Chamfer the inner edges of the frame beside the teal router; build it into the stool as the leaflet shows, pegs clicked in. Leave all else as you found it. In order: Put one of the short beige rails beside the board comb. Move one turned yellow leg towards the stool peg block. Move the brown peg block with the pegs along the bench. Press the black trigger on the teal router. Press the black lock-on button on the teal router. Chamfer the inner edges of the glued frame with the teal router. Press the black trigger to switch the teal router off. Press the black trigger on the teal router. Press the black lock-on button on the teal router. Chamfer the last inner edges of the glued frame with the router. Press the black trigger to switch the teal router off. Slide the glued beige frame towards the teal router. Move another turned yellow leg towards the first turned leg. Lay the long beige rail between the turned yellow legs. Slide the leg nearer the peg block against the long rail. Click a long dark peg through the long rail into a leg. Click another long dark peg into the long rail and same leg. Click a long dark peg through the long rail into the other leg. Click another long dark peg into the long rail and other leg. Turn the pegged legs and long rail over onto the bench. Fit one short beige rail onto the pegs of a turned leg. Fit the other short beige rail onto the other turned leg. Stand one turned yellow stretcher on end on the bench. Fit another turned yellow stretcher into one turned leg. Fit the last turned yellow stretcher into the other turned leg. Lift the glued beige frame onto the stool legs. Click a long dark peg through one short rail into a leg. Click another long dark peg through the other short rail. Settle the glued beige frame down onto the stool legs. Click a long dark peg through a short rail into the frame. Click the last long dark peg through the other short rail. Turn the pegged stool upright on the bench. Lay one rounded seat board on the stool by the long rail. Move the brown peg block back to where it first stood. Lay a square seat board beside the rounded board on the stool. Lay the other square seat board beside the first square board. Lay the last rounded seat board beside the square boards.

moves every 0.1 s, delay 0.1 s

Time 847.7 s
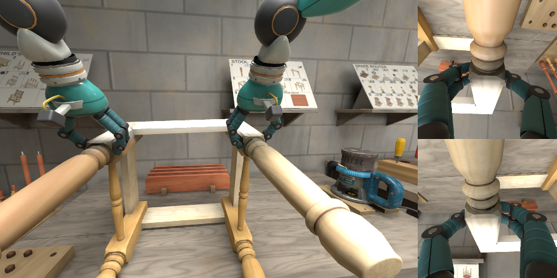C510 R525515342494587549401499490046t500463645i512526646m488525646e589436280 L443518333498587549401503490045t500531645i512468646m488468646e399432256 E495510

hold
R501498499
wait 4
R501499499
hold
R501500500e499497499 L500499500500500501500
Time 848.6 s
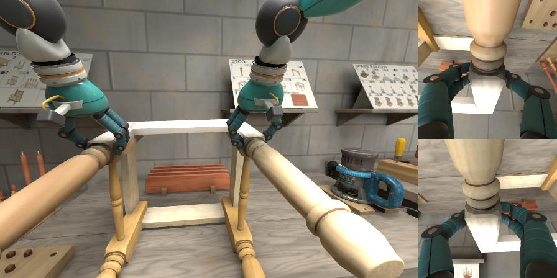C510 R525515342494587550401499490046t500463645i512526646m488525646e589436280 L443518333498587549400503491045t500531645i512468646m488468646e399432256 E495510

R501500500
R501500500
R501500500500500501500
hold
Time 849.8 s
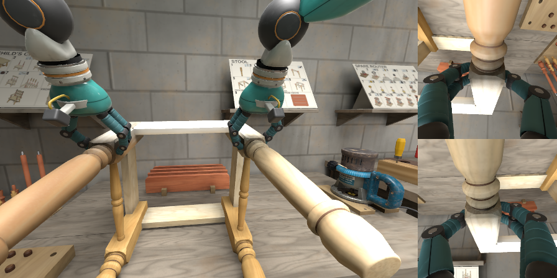C510 R526516344492587549401498489046t500463645i512526646m488525646e590437280 L443518334497588548401502489045t500531645i512468646m488468646e400432257 E495510

R500498500499500500500 L499497499499500500500
L500497499
R501498499499501500500 L500497499499500500500
R501499499
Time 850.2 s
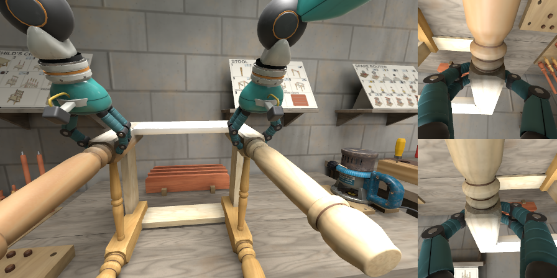C510 R525515344492588547401497488046t500463645i512526646m488525646e590437280 L443517334497588547401502489045t500531645i512468646m488468646e400432257 E495510

hold
R500500499500500500500 L499499500499500501500
R500500499
R501500499499501501500
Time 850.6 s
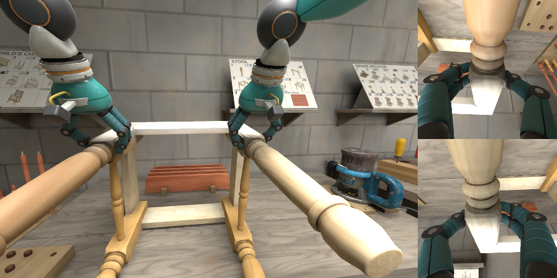C510 R525516344492588546401497489046t500463645i512526646m488525646e589437280 L443517334496589545401501489045t500531645i512468646m488468646e401432258 E495510

R501500499
hold
L500498499500500500500
hold
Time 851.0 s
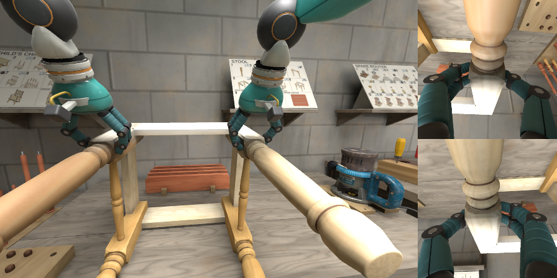C510 R525516344492589545401496489046t500463645i512526646m488525646e590438280 L443517334496589545401501489045t500531645i512468646m488468646e401432258 E495510

hold
R499498499499500500500 L499498499499500500500
R498498499 L498497499498500500500
R497498500498500500500 L497497499498500500500
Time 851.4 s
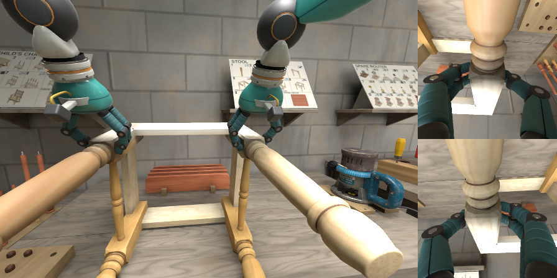C510 R525516343492589544401496489046t500463645i512526646m488525646e589438280 L443517334496590544401501490045t500531645i512468646m488468646e401432258 E495510

R497498499497500500500 L496497499497500500500
R497498499497501500500 L496497499497500500500
R498498500497501499500 L498498499497500499500
R499500500498500499500 L499500499498500499500e502499501
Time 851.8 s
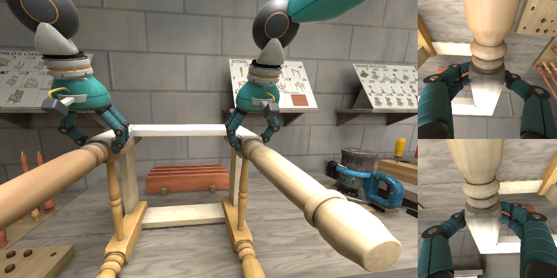C510 R524516343492591540401496489046t500463645i512526646m488525646e588438281 L442517334496592540401500490045t500531645i512468646m488468646e401433258 E495510

R500501500498500500500 L499500500498500500500
R501501499498501500500 L500500500498500500500
R501500500 L500500500498500500500
R500501500498500500500 L499501499498500500500
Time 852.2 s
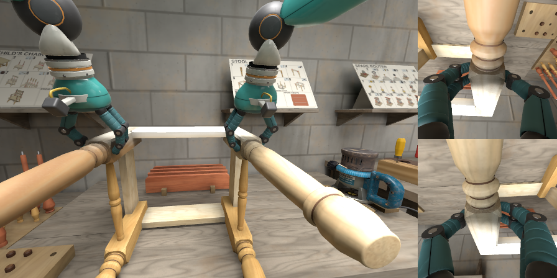C510 R523517344492593537401496490046t500463645i512525646m488525646e587439282 L441518334496593536401500490045t500531645i512468646m488468646e401433259 E495510

R500502500 L499501499498500500500
R501502500498500499500
R501503500 L500500500499500500500
R501503500499501500500 L500500500499500500500
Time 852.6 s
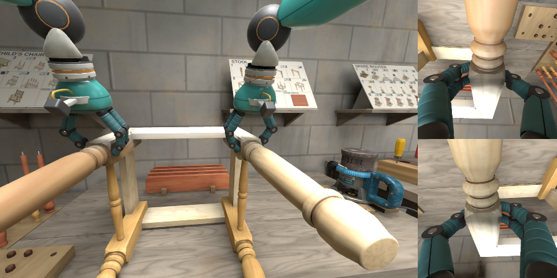C510 R523518344493594534401496489046t500463645i512525646m488525646e586440283 L441519334497594534401500489045t500531645i512468646m488468646e402434260 E495510

hold
hold
hold
R501503500499500501500t500525494i500482495m500479492 L500501500t500477493i500519496m500521494
R501502500t500509499i500494499m500492498 Lt500492498i500507499m500507498
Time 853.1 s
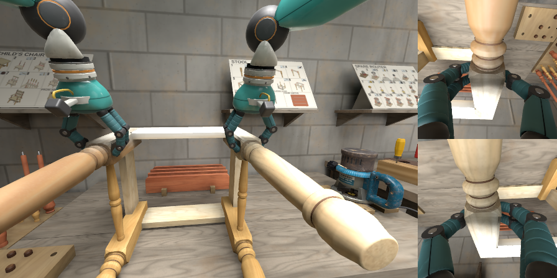C510 R523518344493594534401496489046t500463645i512525646m488525646e585440283 L441519334497594533401500489045t500531645i512468646m488468646e402434260 E495510

R501500500t500499500i500501500m500501500 L500500500t500501500i500499500m500499500
R501499500t500498500i500502500m500502500 Lt500502500i500498500m500498500
Rt500497500i500503500m500503500 Lt500503500i500497500m500497500
R500499500t500496500i500503500m500503500 Lt500504500i500496500m500496500
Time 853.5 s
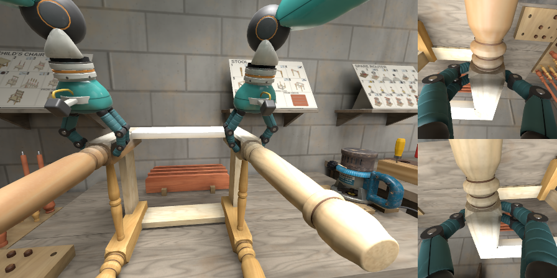C510 R524517344492594533401496489051t500461645i512528647m488528646e586440283 L441519334497594533401500489050t500533645i512466647m488466646e402434260 E495510

Rt500489500i500517500m500517500 Lt500512500i500489500m500489500
R500498500t500493500i500515500m500515500 L500497500i500491500m500491500
R500493498t500498500 L500493498t500507500i500494500
R501487496t500502500m500504500 L501487496m500498500
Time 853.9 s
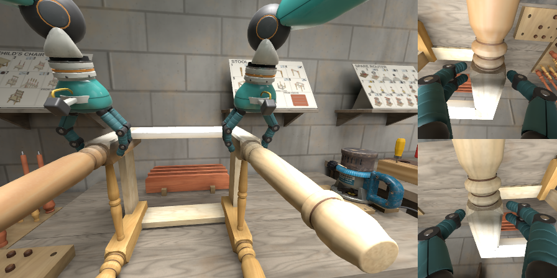C510 R524517344492594533401496490073t500452646i512542647m488542646e586440283 L441518334497594533401500489070t500544645i512457647m488457646e402434260 E495510

R501481493i500501500e503487493 L501480493
R502478491 L501477492
R502480493t500501500 L501480493
R501485495 L501485495
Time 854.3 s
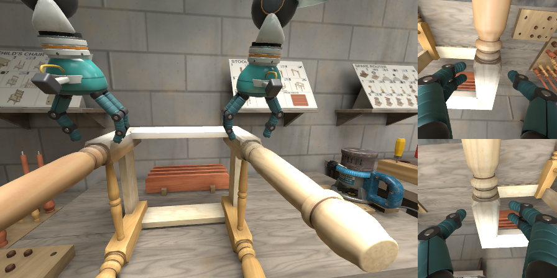C510 R524508341492594533401495489073t500454646i512544647m488544646e588435280 L442509331497594533401500489071t500544645i512456647m488456646e400430256 E495510

R500493498 L500493498
L500498500
R500500500
hold
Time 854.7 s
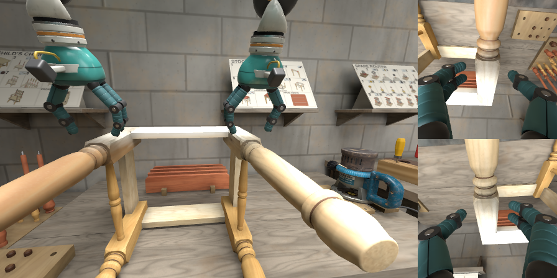C510 R525505340492594533401496489072t500455646i512544647m488544646e589434279 L442507330497594533401500489071t500544645i512456647m488456646e400429255 E495510

R500499500
hold
L500500500
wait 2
Rt500499500i500502500m500502500
Rt500491502i500509502m500509502
Rt500480502i500517502m500519502
Rt500477501i500525500m500521501
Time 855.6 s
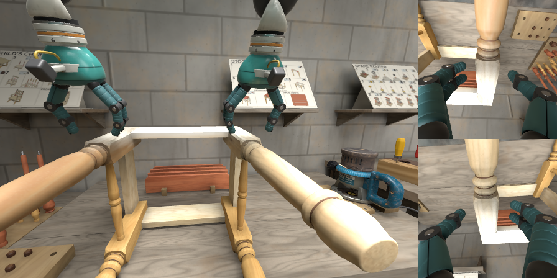C510 R524505340492594533401495489083t500450647i512549648m488549648e589434279 L442506330497594533401500489071t500544645i512456647m488456646e400429255 E495510

Rt500481499i500518499m500520499
Rt500489498i500514498m500513498
Rt500493498
Rt500497499
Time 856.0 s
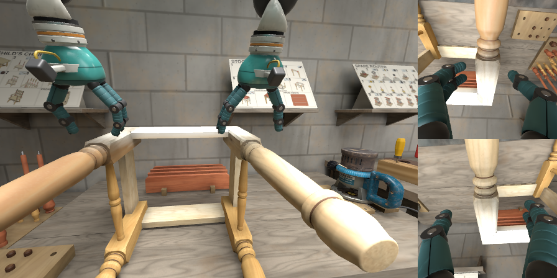C510 R524505340492594533401495489126t500427646i512572647m488572647e589434279 L442506330497594533401500489071t500544645i512456647m488456646e400429255 E495510

hold
R496496501502500502500t500509500i500491500m500492500
R490488502506501504500t500512500i500488500m500488500 L500499499499499499500e502498500
R483479502509501507500t500511499i500489499m500489499 L499497497499498499500e502497499
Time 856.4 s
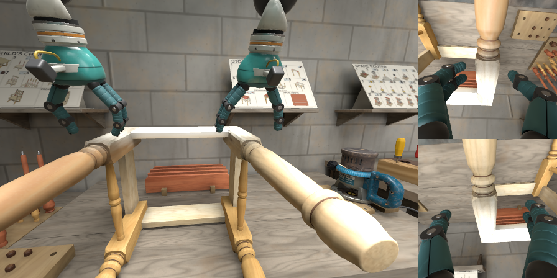C510 R523504340490593535401494490122t500430646i512569648m488569647e589434279 L442507330497594533401500489071t500544645i512456647m488456646e400429255 E495510

R476473500511500510500t500508499i500490499m500490499 L498496496499497499500e499497497
R472474494511499511500t500507500i500489500m500489500 L497498495498496499500e499497497
R472481485510499509500t500506500i500488500m500488500 L497498496498496500500e499500499
R477488482507500506500t500506500i500488500m500488500 L498494497499497500500e499498497
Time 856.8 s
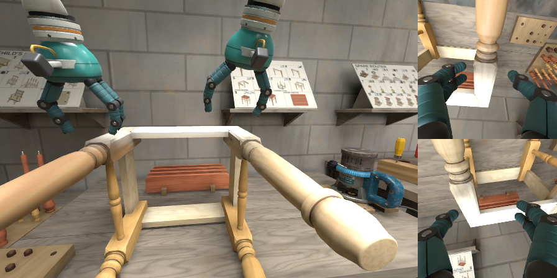C510 R512493339478584549402482488097t500441646i512555647m488554647e590430276 L441505328496595530401501484071t500544645i512456647m488456646e400428254 E495510

R489506483501501500500t500507500i500489497m500488496 L498497496499498499500e499499498
R498513488t500507500i500488492m500488491 Le499500499
R501507495499500498500t500508500i500487486m500486485
Rt500509497i500488487m500489488
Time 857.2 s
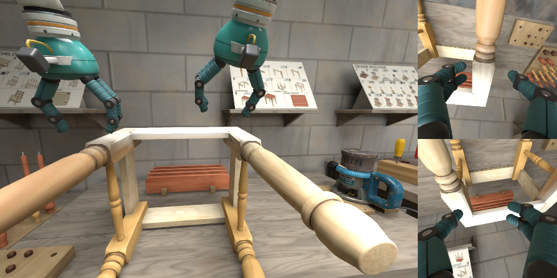C510 R508495332478583552403481488072t500449646i512539642m488538641e588428275 L440505327496596529402502482071t500544645i512456647m488456646e399428253 E495510

Rt500509494i500490492m500490493
Rt500509490i500490496m500490497
Rt500513486i500494499m500494499
Rt500511490i500494500m500495500
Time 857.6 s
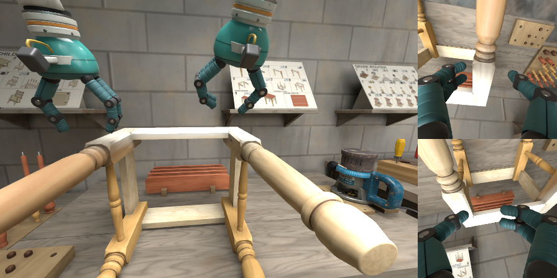C510 R508495332478583551402482488047t500461638i512526631m488525631e588427275 L440505327496596529402502482071t500544645i512456647m488456646e399428253 E495510

R500500500t500509494i500495500m500496500
Rt500506498m500496500
Rt500505500 B500501501
Rt500507500 B501505502
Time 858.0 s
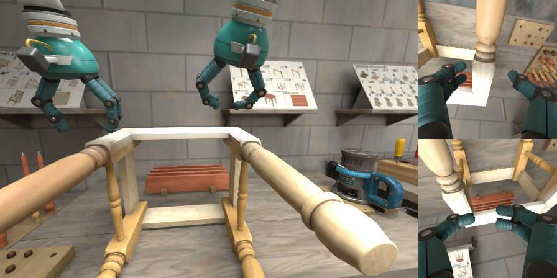C510 R508495332478583551402482488030t500473629i512521631m488520631e588427275 L440505327496596529402502482071t500544645i512456647m488456646e399428253 E495510

Rt500504499i500499499 B503509503
Rt500501500i500499500 B504514505
Rt500500499i500498500m500499500 B505518508
Rt500504499i500496499m500496499 B505522509
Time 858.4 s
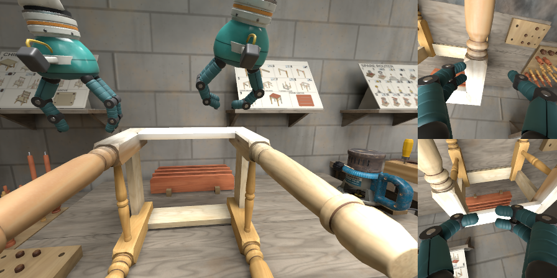C510 R508495332478583551402482488025t500477629i512520630m488519630e589427274 L440505327496596529402502482071t500544645i512456647m488456646e400428253 E495510

Rt500501500i500499500m500499500 B506525510
Rt500501501i500501500m500501500 B507529511
Rt500500501 B508532513
B508533513
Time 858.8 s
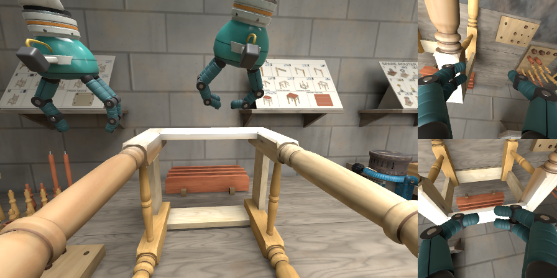C510 R508495332478583551402481488022t500479629i512518630m488518630e590427274 L440505327496595529402502482071t500544645i512456647m488456646e401428253 E495510

B508534514
B509536514
B509537515
B509537515
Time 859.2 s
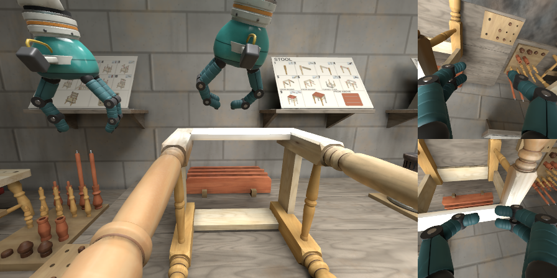C510 R508495332478583551402482488023t500479630i512519630m488519630e590427274 L440505327496595530402502482071t500544645i512456647m488456646e401428253 E495510

B509536515
B509535514
B508533513
B508531512
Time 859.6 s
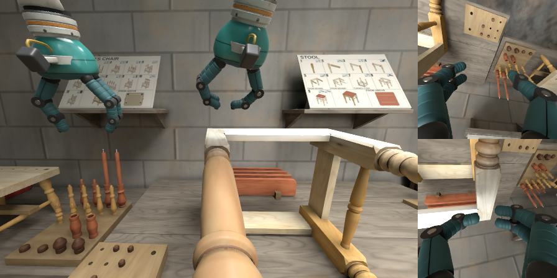C510 R508495332478583551402482488023t500479630i512519630m488519630e590427274 L440505327496596529402502482071t500544645i512456647m488456646e401428253 E495510

B507529512
B506527511
B506523509
B505518507
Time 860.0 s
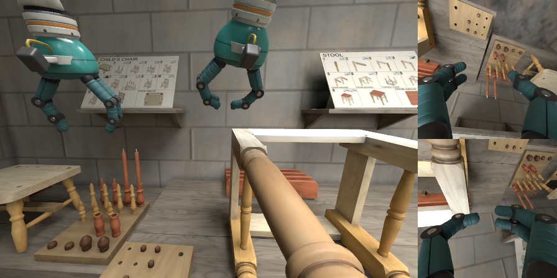C510 R508495332478583551402482488023t500479630i512519630m488519630e590427274 L440505327497596529402502482071t500544645i512456647m488456646e401428253 E495510

B504514506
B503510504
B501506502
hold
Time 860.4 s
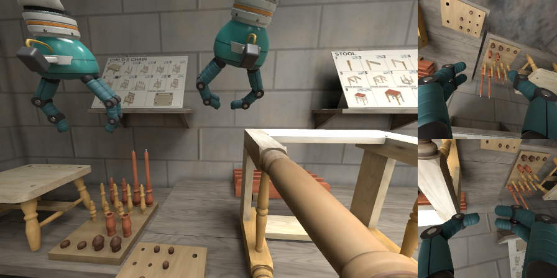C510 R508495332478583551402482488023t500479630i512519630m488519630e588427275 L440505327497596529402502482071t500544645i512456647m488456646e400428253 E495510

hold
hold
hold
hold
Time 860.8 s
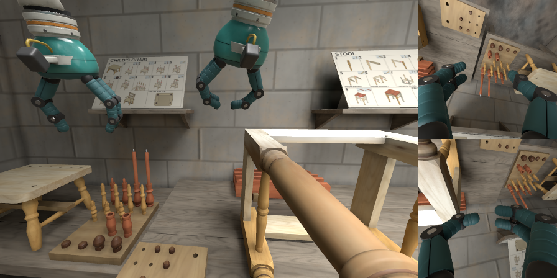C510 R508495332478583551402482488023t500479630i512519630m488519630e588427275 L440505327496596529402502482071t500544645i512456647m488456646e399428253 E495510

hold
hold
hold
R495513499498503498500
R489527498496506496500
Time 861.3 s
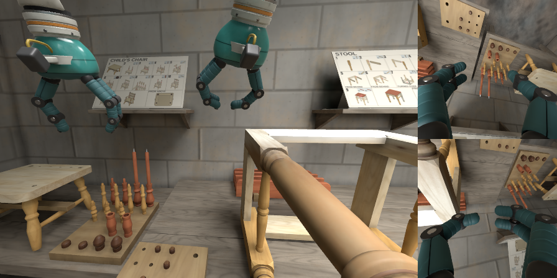C510 R508495332478583551402482488023t500479630i512519630m488519630e588427275 L440505327496596529402502482071t500544645i512456647m488456646e399428253 E495510

R484540498494509494500
R482547498494511493500e455514518
R481550496494513494500e451518517
R481549496495514495500e454524515
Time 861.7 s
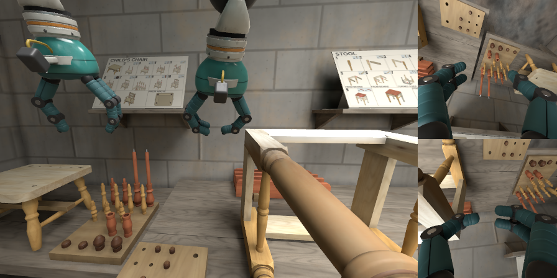C510 R502512331492589546401489502023t500479630i512519630m488519630e573432282 L440505327496596529402502482071t500544645i512456647m488456646e399428253 E495510

R479550495496515497500e456530514
R478548495497515498500e458532510
R477548493496515500500e461535507
R476547493496516502500e464537504
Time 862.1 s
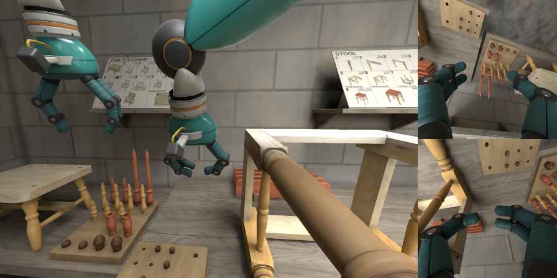C510 R493534329507592538403496525023t500479630i512519630m488519630e553445288 L440505327496596529402502482071t500544645i512456647m488456646e399428253 E495510

R475548491496518504500e467540502
R474546491496518506500e471541499
R473545490495519507500e474542496
R472545489494521509500e476544494
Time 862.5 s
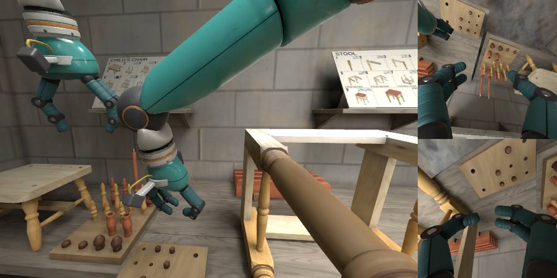C510 R482555325511595528414495551023t500479630i512519630m488519630e538463289 L440505327496596529402502482071t500544645i512456647m488456646e399428253 E495510

R472544489494522510500e480543492
R474539491494522511500e483540490
R480531492494519510500
R487521496496513507500
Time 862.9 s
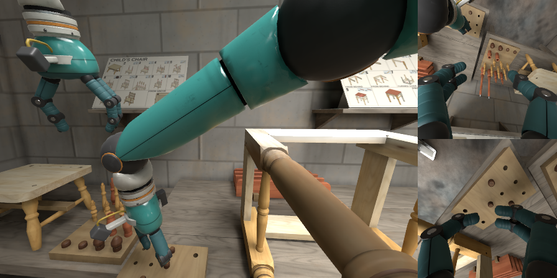C510 R470575320505599514437492578023t500479630i512519630m488519630e528482285 L440505327496596529402502482071t500544645i512456647m488456646e399428253 E495510

R493512498498507504500
hold
hold
R500500500
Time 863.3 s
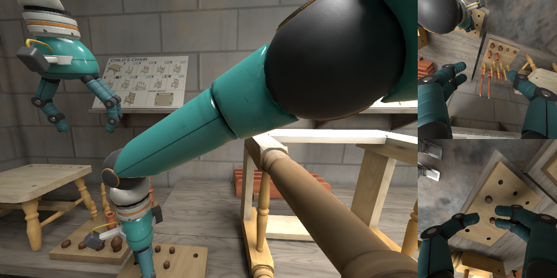C510 R466581319500600510449491585023t500479630i512519630m488519630e526489283 L440505327496596529402502482071t500544645i512456647m488456646e399428253 E495510

R500501500
R498505500
R496509499
R494514498
R494516499
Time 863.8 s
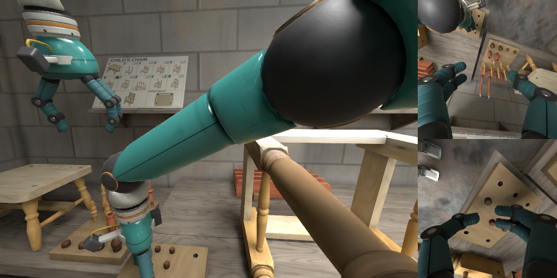C510 R465583319500599510449491585023t500479630i512519630m488519630e524491282 L440505327496596529402502482071t500544645i512456647m488456646e399428253 E495510

R495514499
R497511500
R499510500
R499509500
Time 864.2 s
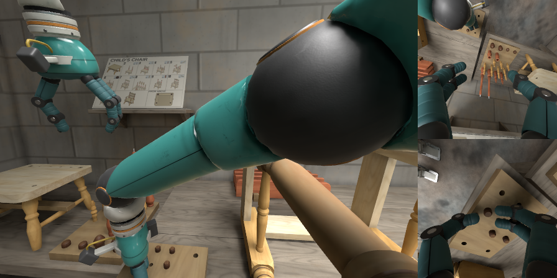C510 R464589318500599510449492585023t500479630i512519630m488519630e520497277 L440505327496596529402502482071t500544645i512456647m488456646e399428253 E495510

R499507501
R499505500
hold
hold
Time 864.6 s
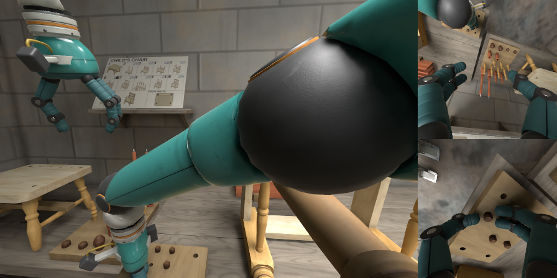C510 R463592318500599510449492585022t500480628i512519630m488519630e518500275 L440505327496595529402502482071t500544645i512456647m488456646e399428253 E495510

Rt500499502
hold
R500503500t500503502i500496500m500496500
R501502500t500504501m500495500
R501501501i500496500
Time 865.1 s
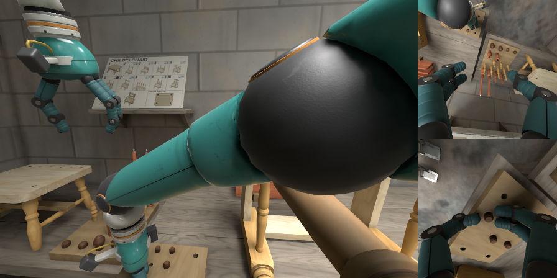C510 R464592318500600510449492585019t500481628i512518630m488518630e518500275 L440505327496596529402502482071t500544645i512456647m488456646e399428253 E495510

R501501502t500503501i500496500m500495500
Ri500496500m500495500
Rt500502501i500496500m500495500
Rt500503501i500496500m500495500
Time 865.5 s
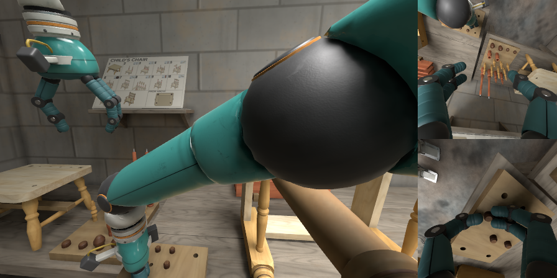C510 R464592318500600510449492585010t500485628i512513630m488512631e519500276 L440505327496596529402502482071t500544645i512456647m488456646e399428253 E495510

Rt500503501i500496501m500495500
Rt500498501i500496501m500501500
Rt500499500i500501500m500499499
Rt500501499i500500499m500498498
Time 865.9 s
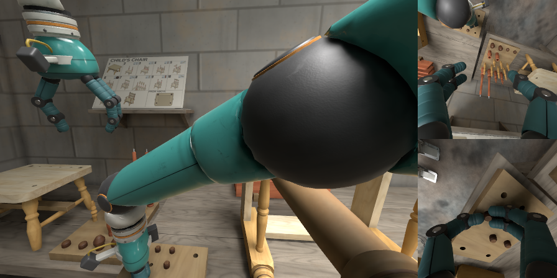C510 R464591319500599510449491585007t500486629i512509631m488510631e519500276 L440505327496595529402502482071t500544645i512456647m488456646e399428253 E495510

Rt500502499
Rt500502500m500497499
Ri500499500
hold
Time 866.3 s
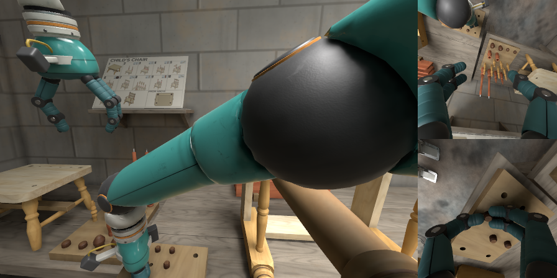C510 R464592318500599510449491585006t500487628i512510630m488509630e519500276 L440505327496596529402502482071t500544645i512456647m488456646e399428253 E495510

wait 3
Lt500502501i500498500m500499501
Lt500510503i500491502m500491502
Lt500520503i500484502m500481502
Lt500523501i500476500m500479501
Lt500519498i500482499m500480498
